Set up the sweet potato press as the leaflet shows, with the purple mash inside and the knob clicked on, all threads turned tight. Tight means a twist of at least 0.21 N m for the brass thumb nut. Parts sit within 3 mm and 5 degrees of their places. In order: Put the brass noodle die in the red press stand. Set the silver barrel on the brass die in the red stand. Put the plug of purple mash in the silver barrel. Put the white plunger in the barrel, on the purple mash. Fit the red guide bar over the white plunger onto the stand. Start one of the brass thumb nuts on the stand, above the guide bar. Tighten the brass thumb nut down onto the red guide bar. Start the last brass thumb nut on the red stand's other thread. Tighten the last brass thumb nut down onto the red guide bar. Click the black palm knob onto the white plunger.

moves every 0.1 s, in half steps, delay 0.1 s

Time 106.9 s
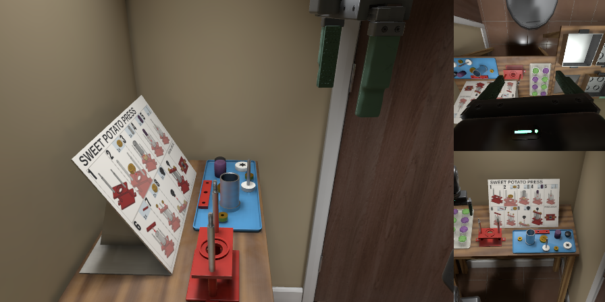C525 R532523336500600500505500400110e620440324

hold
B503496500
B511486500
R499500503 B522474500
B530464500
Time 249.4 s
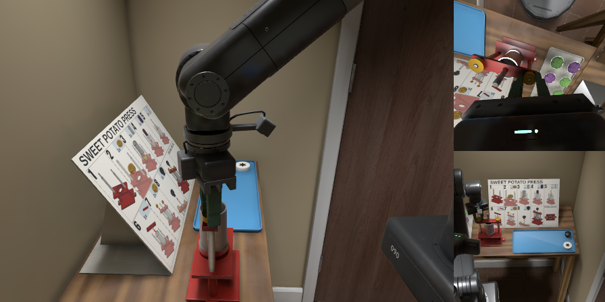C525 R492578353500600500532500405025e555453342

R502498499500570500500
R502498499500554500500
R502498499500522500500
hold
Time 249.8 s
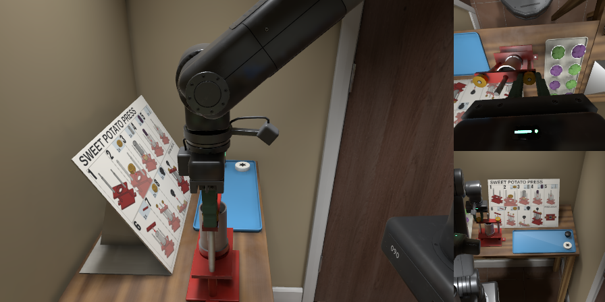C525 R492578353500600500497500400025e555453342

hold
R502498499500538500500
R502498499500572500500
R502498499500556500500
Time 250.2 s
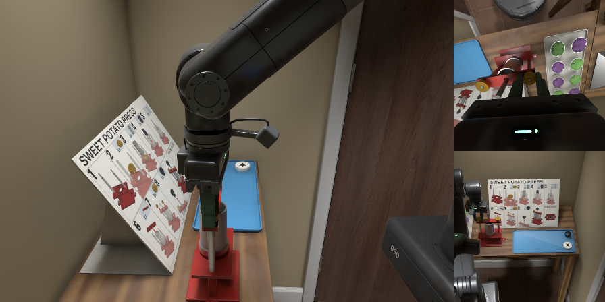C525 R492578353500600500478500402025e555453342

R502498499500522500500
hold
hold
R502498499500540500500
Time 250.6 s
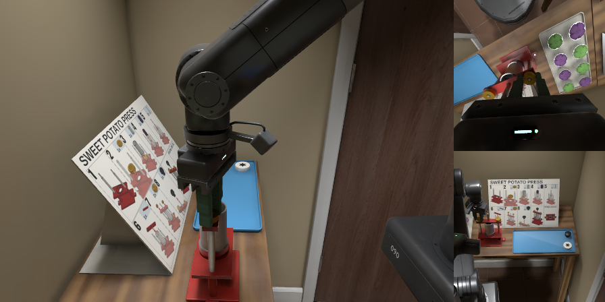C525 R492578353500600500462500408025e555453342

R502498499500574500500
R503498501500556500500
R503498501500520500500
hold
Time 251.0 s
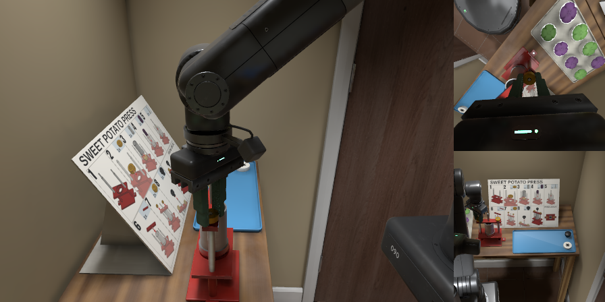C525 R492578353500600500432500426025e555453342

hold
R503498501500540500500
R503498501500574500500
R503498501500558500500
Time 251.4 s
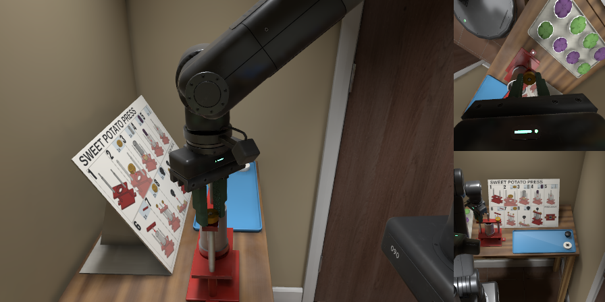C525 R492578353500600500419500441025e555453342

hold
hold
hold
R503498501500540500500
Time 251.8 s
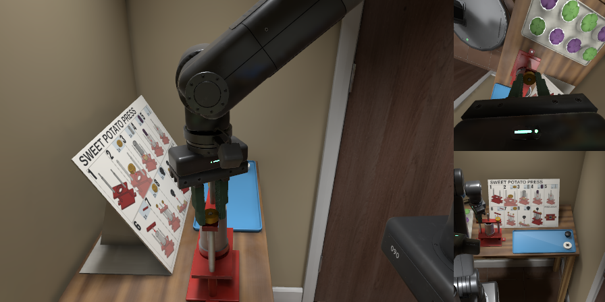C525 R492578353500600500410500456025e555453342

R503498501500572500500
R503498501500556500500
R503498501500522500500
hold
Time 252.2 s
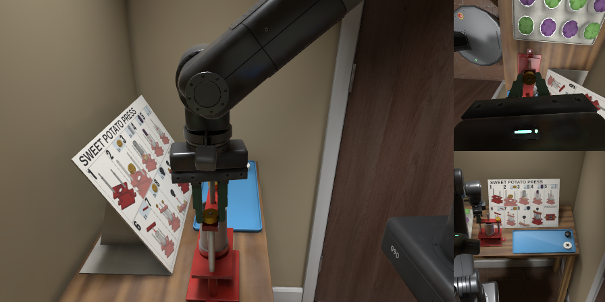C525 R492578353500600500401500490025e555453342

hold
R503498501500538500500
R503498501500572500500
R503498501500556500500
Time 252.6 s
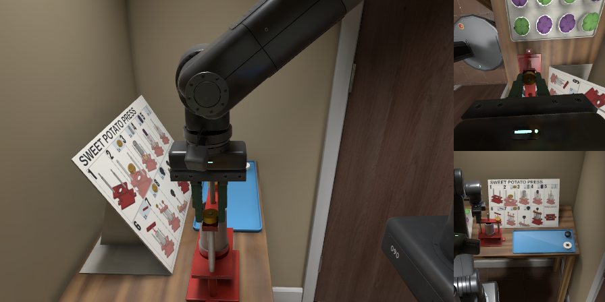C525 R492578353500600500400500509025e555453342

R503498501500522500500
hold
hold
R504498501500538500500
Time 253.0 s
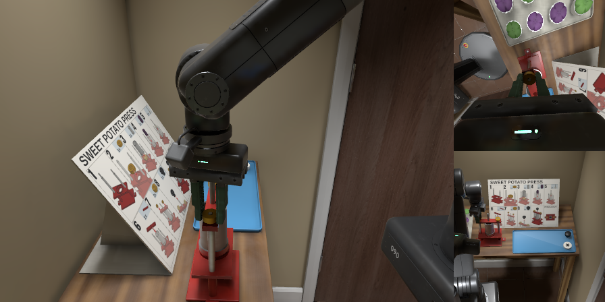C525 R492578353500600500403500526025e555453342

R504498501500572500500
R504498501500556500500
R504498501500522500500
hold
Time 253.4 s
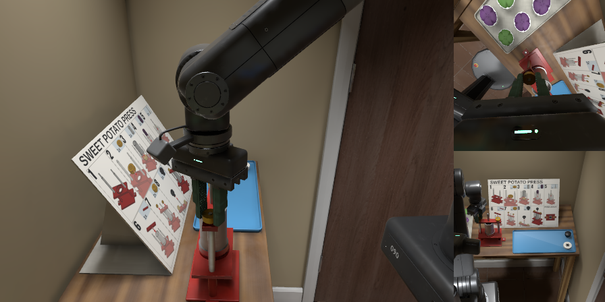C525 R492578353500600500418500557025e555453342

hold
R504498501500540500500
R504498501500574500500
R504498501500556500500
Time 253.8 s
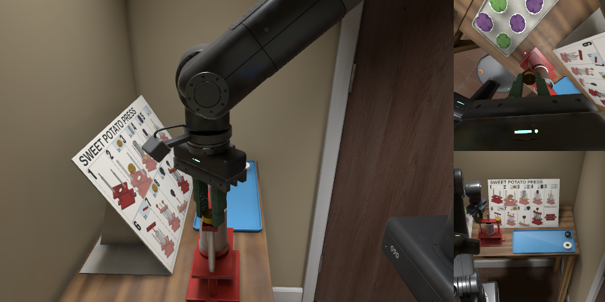C525 R492578353500600500431500572025e555453342

R504498501500522500500
hold
hold
R504498501500534500500
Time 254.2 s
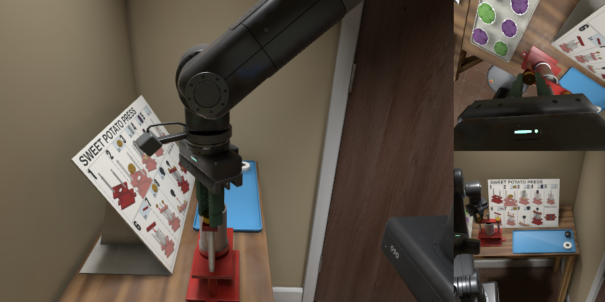C525 R492578353500600500445500583025e555453342

R504498501500564500500
R504498501500550500500
R504498501500520500500
hold
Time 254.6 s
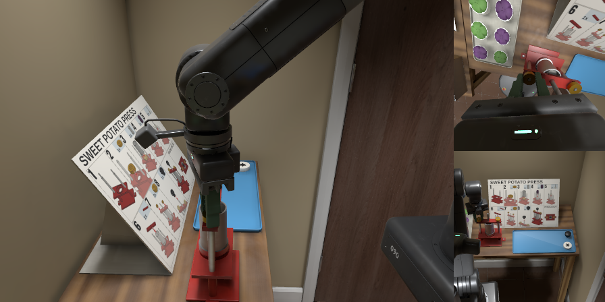C525 R492578353500600500473500596025e555453342

hold
R504498501500500500510
R504498501500500500509
hold
hold
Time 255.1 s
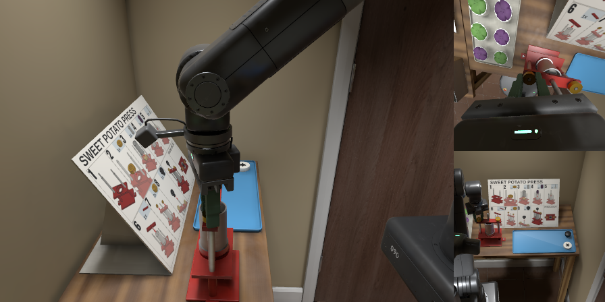C525 R492578353500600500473500596035e556453342

R502498499500496500500
R502500499500472500500
R502500499500444500500
R502498499500414500500
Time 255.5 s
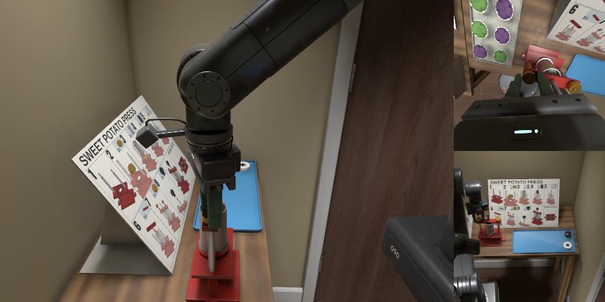C525 R492578353500600500466500594034e556453342

R502498499500392500500
R502498499500382500500
R502498499500380500500
R502498499500380500500
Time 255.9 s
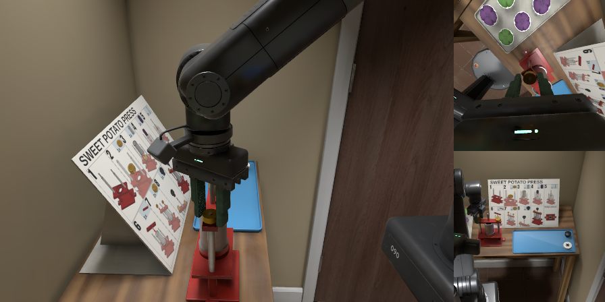C525 R492578353500600500412500547034e555453342

R503500501500378500500
R503500501500378500500
R502498499500380500500
R502498499500380500500
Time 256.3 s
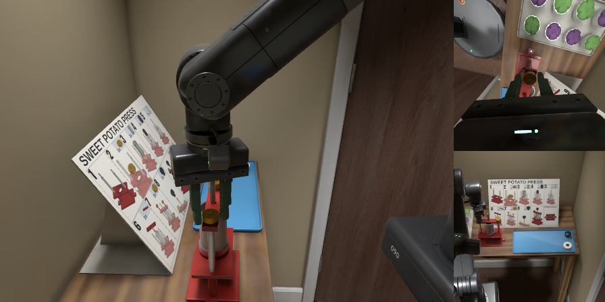C525 R492578353500600500408500461034e555453342

R502498499500380500500
R503498501500380500500
R503498501500382500500
R502500499500400500500
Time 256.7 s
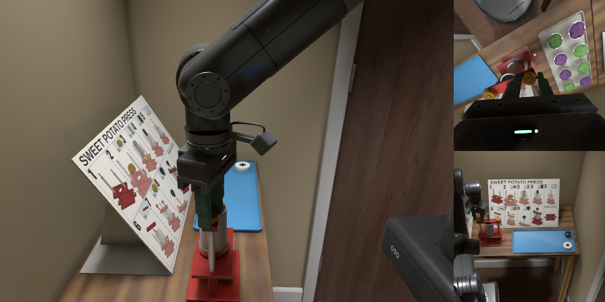C525 R492578353500600500471500404034e556453342

R502500499500426500494
R502498499500460500500
R503498501500486500500
R502498499500498500494
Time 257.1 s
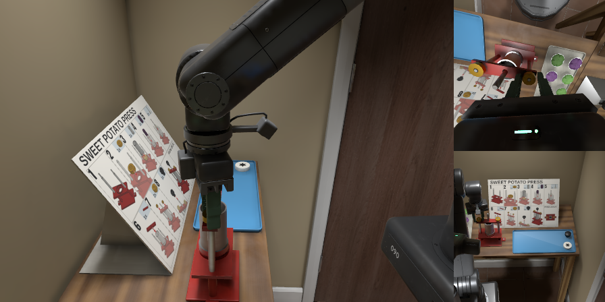C525 R492578353500600500526500403028e555453342

hold
R502498499500500500494
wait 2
R502498499500508500500
R502498499500540500500
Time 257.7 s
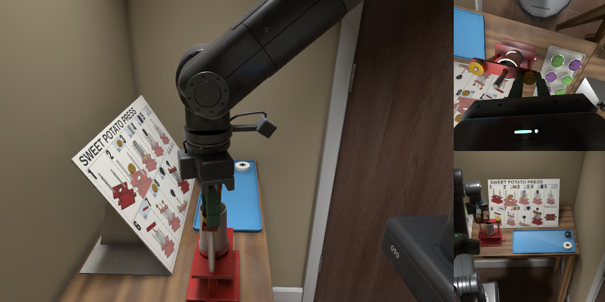C525 R492578353500600500527500404025e555453342

R502498499500570500500
R502498499500556500500
hold
hold
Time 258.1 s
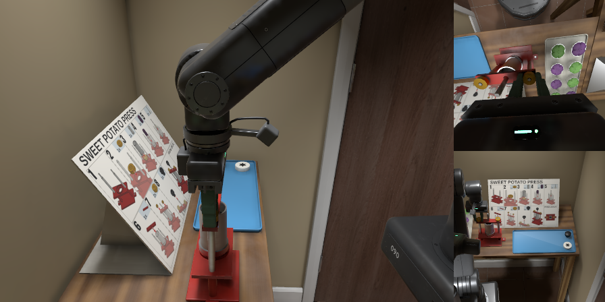C525 R492578353500600500493500400025e555453342

hold
R502498499500536500500
R502500499500570500500
R502500499501598502500
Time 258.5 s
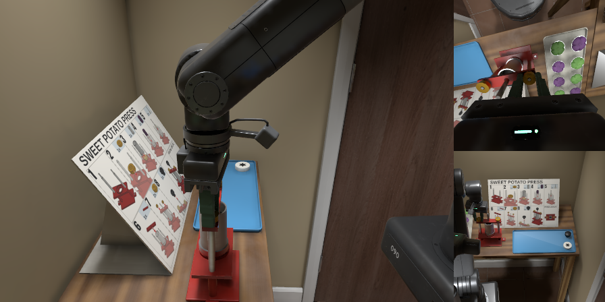C525 R492578353500600500477500403027e555453342

R502498499501614502500
R502498499500622500494
R503498501500624500494
R503500501500624500500
